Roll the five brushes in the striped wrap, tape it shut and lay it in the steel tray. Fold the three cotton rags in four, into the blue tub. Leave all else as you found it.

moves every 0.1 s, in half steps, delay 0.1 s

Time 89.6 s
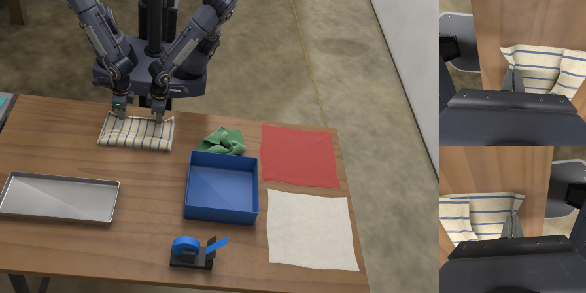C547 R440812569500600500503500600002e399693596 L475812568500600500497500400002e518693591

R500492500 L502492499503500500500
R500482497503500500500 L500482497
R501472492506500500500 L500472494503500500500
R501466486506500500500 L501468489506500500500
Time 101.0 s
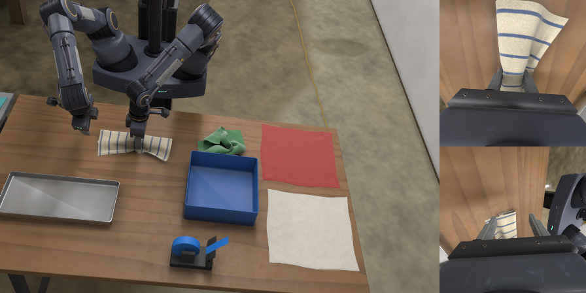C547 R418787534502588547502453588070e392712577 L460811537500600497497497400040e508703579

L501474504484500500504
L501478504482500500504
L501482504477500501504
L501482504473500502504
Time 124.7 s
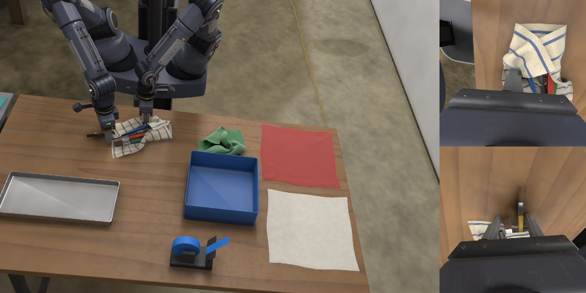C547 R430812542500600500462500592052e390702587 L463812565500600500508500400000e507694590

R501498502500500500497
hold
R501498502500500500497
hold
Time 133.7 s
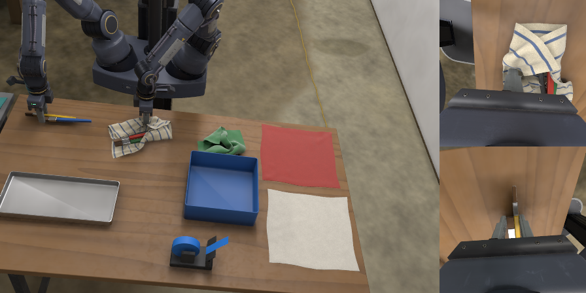C547 R371811557500600500503500600028e368695612 L463812565501600500508500400000e507694590

R500508506
hold
hold
hold
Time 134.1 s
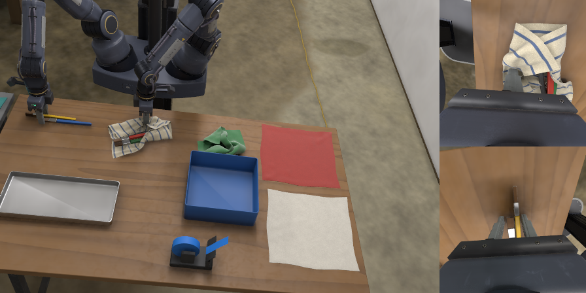C547 R371812558500600500503500600045e368696611 L463812565500600500508500400000e507694590

hold
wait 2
R503482500500500500503
R506464500500500500506
R507456502
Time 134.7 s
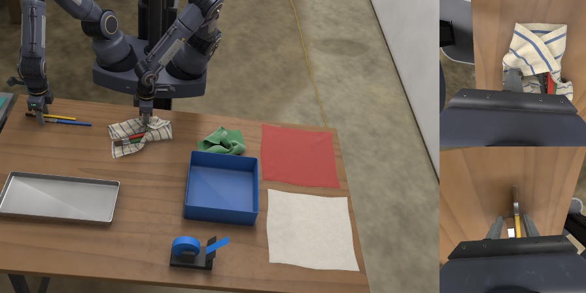C547 R371810558500600500503500600045e369694613 L463812565501600500508500400000e507694590

R510456499
R517468496500494500500
R529480494501488502500
R545486491501488502500
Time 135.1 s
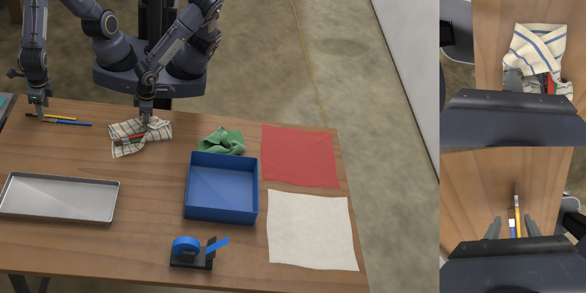C547 R374802557500600500500500600051e371692616 L463812565500600500508500400000e507694590

R561486485500486500500
R573488480500486500500
R581490478500486500500
R593492476500486500500
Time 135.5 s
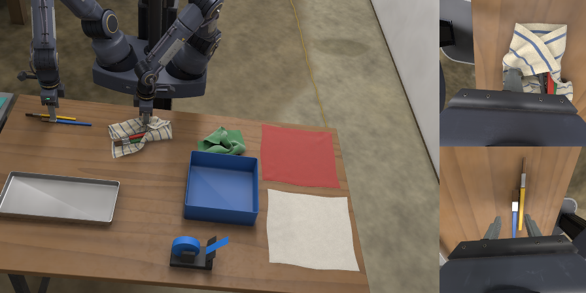C547 R388800553500600500490500599051e374692612 L463812565501600500508500400000e507694590

R596492476500488500500
R597492475499486498500
R594494475499486498500
R591496478500486500500
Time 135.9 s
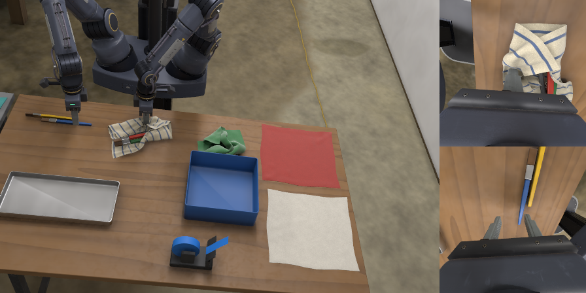C547 R408798548500600500479500598051e380694603 L463812565500600500508500400000e507694590

R586498477500488500503
R587502479500490500500
R588506480500490500500
R588510480499492498500
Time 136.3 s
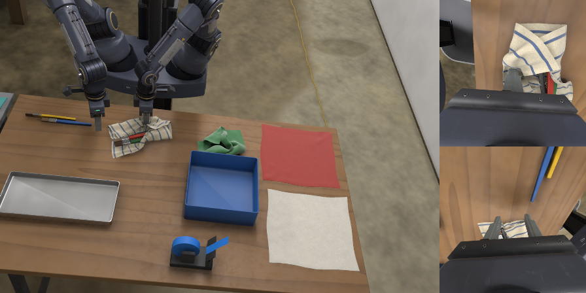C547 R428799542499600500471499596052e389697593 L463812565500600500508500400000e507694590

R585514480499492498500
R568512484500492500500
R545508491500494500500
R523504496499496498500
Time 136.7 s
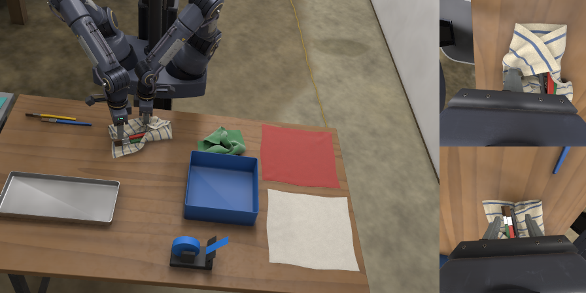C547 R444801538500600501465499594054e398702585 L463812565500600500508500400000e507694590

hold
hold
hold
R508504503504500489500
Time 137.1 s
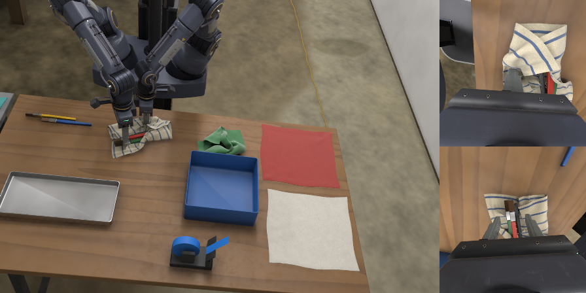C547 R446802538500600500464500593054e398702585 L463812565500600500508500400000e507694590

R515510505507500478500
R518516506509498474500
R516518507509498477500
R511520507505500485500
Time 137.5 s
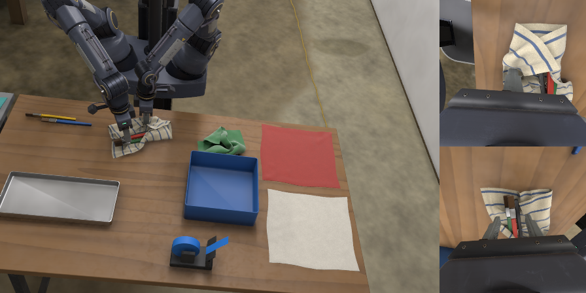C547 R449805539517598507463500593054e392706582 L463812565500600500508500400000e507694590

R505520503
R501520502
R501520502
R500516503
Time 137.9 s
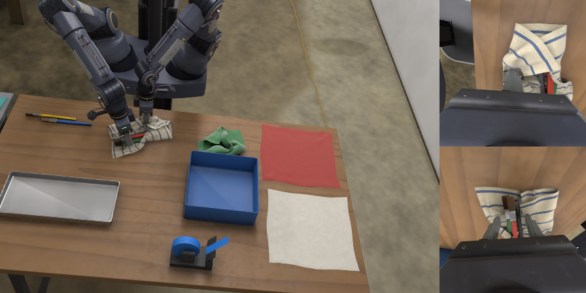C547 R450810539520598507463501593054e391709580 L463812565500600500508500400000e507694590

R500510503
R500504500500500500497
hold
hold
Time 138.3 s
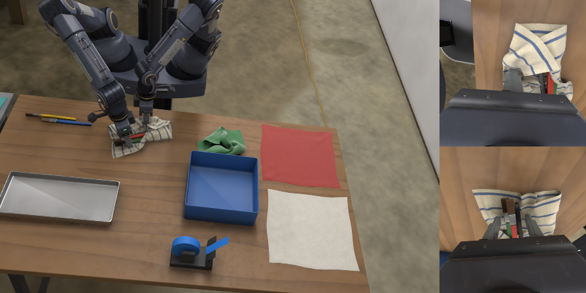C547 R450811539520598507463500593054e391710579 L463812565500600500508500400000e507694590

hold
hold
R501498502500500500497
hold
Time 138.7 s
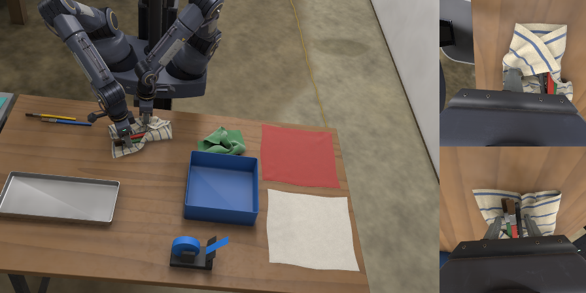C547 R450811539520598507463500593048e391710579 L463812565500600500508500400000e507694590

R501498502500500500497
hold
R500498503500500500497
hold
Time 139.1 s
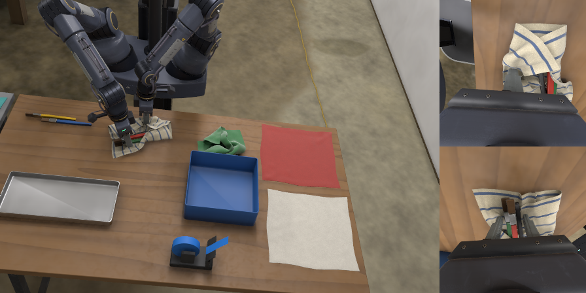C547 R450811539520598508463500593042e391710579 L463812565500600500508500400000e507694590

R501500502498500501497
hold
R500498500500500500497
R498498501
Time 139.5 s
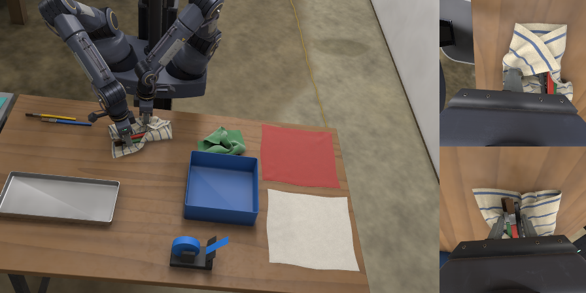C547 R450811539519598507463500593036e392710579 L463812565500600500508500400000e507694590

R500498503500500500497
hold
R501500502500500500497
R500500500
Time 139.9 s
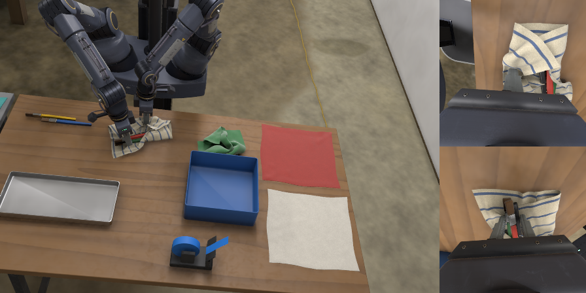C547 R450811539519598507463500593030e391710579 L463812565500600500508500400000e507694590

R500498500500500500497
hold
R501498502500500500497
hold
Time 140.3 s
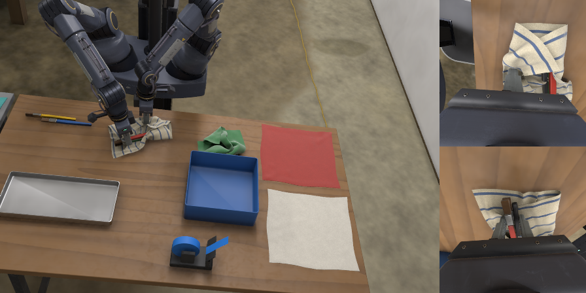C547 R450811539519598508463500593027e391710579 L463812565500600500508500400000e507694590

hold
hold
hold
R496500501
R490498498
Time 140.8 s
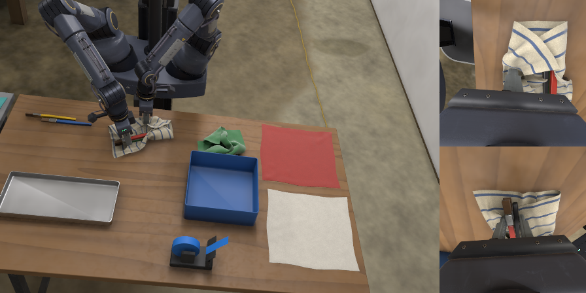C547 R449811539519598508463500593027e391710579 L463812565500600500508500400000e507694590

R485498495
R478498493
R474498491
R470496489
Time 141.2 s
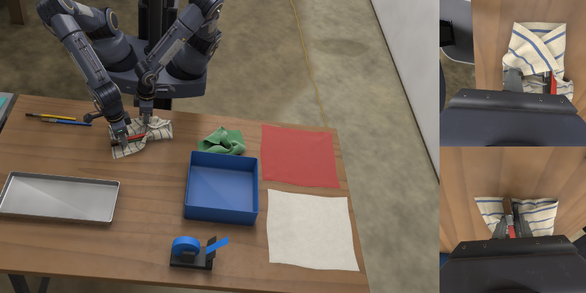C547 R445811537519598508463500593027e389710580 L463812565500600500508500400000e507694590

R470496489
R470496489
R472496489
R475496490
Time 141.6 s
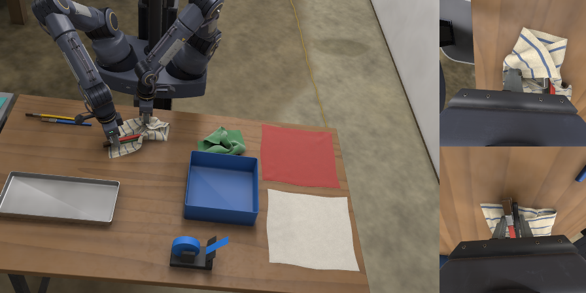C547 R438811535520598508463500593027e385711581 L463812565500600500508500400000e507694590

R484496493
R489496496
R495498497
hold
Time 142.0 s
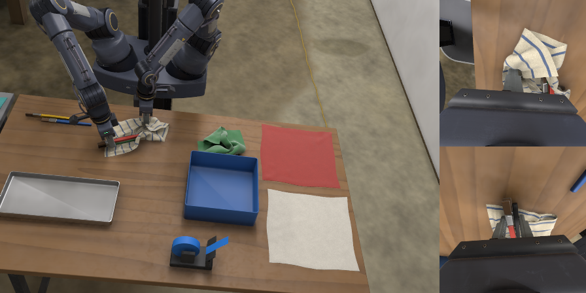C547 R436810534520598508463500593027e384711581 L463812565500600500508499400000e507694590

hold
hold
hold
hold
hold
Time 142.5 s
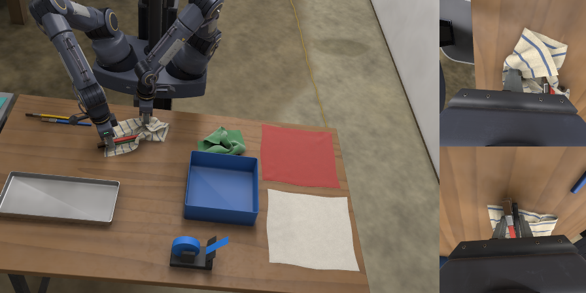C547 R436810533519598508463500593027e384711581 L463812565500600500508500400000e507694590

hold
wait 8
R496498501
R490498498
R482498494
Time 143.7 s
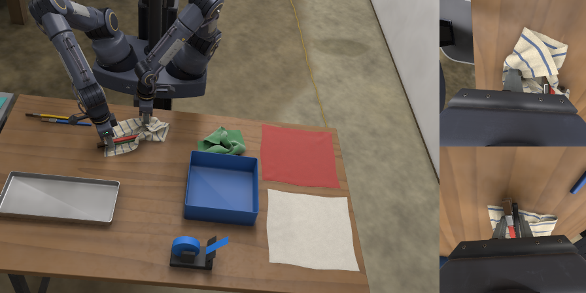C547 R435810533519598508463500593027e383711581 L463812565500600500508500400000e507694590

R475498490
R467498486
R460498484
R456496482
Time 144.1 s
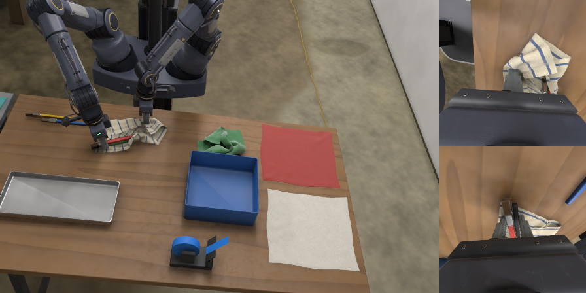C547 R427810530520598508463500593027e380712582 L463812565500600499508499400000e507694590

R450496482
R449498480
R448498479
R450498482
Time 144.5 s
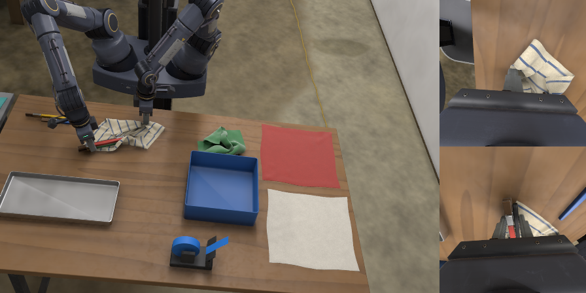C547 R418810526520598508463500593027e376714583 L463812565500600500508500400000e507694590

R453496482
R457496484
R463498487
R467498489
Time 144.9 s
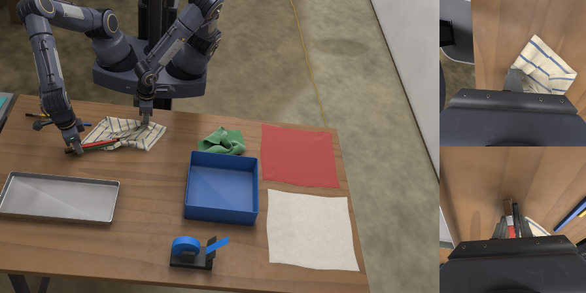C547 R408810522520598508463500593027e373716583 L463812565500600500508500400000e507694590

R472498489
R482498494
R487498498
hold
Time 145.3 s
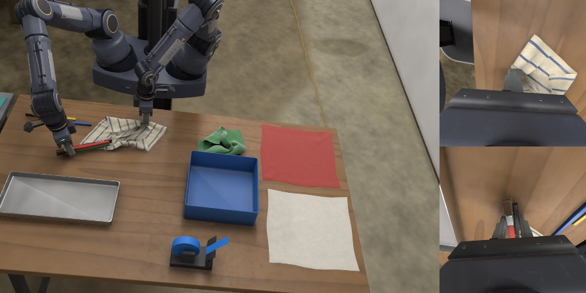C547 R403810521520598508463500593027e371717583 L463812565500600500508500400000e507694590

hold
hold
hold
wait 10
R487496498500506500500
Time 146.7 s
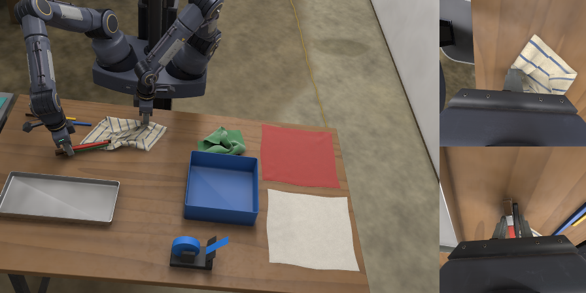C547 R403810521519598508463500593027e371717583 L463812565500600500508500400000e507694590

R472494492500514500500
R453490488500516500500
R440488485498516501500
R434490488498516501500
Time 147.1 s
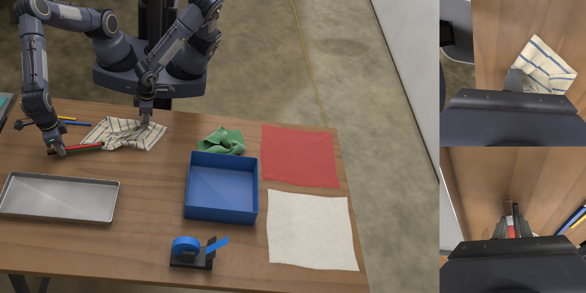C547 R394808518520598505474500596027e369717585 L463812565500600500508500400000e507694590

R435492492500516500500
R439496499500518500500
R441500505500520500500
R444502508500520500500e473508515
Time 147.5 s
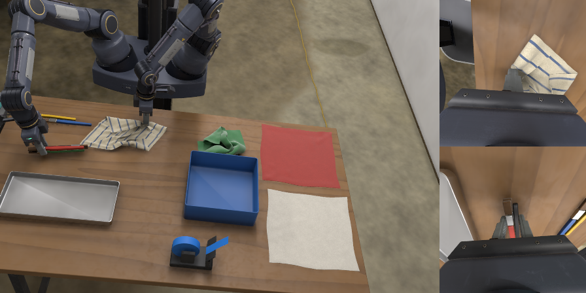C547 R380808517521598503487500599027e364718587 L463812565500600500508500400000e507694590

R446502507500520500500
R456504506500518500500
R467504507500518500500
R481506506500512500500
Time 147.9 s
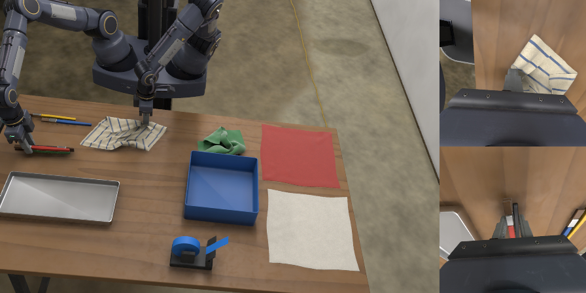C547 R370809518521598500501500600027e360719590 L463812565500600500508500400000e507694590

R490510503
R495512504
R498510504498500501515
R500504503
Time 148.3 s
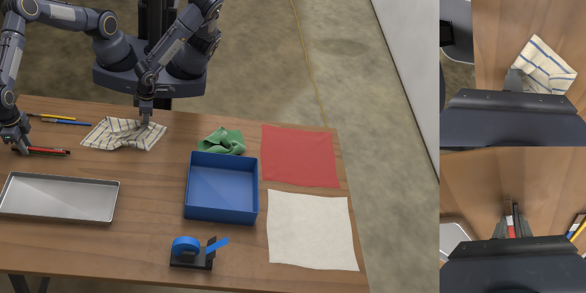C547 R368811519521598499504500600027e359720590 L463812565500600500508500400000e507694590

R501500502
hold
hold
hold
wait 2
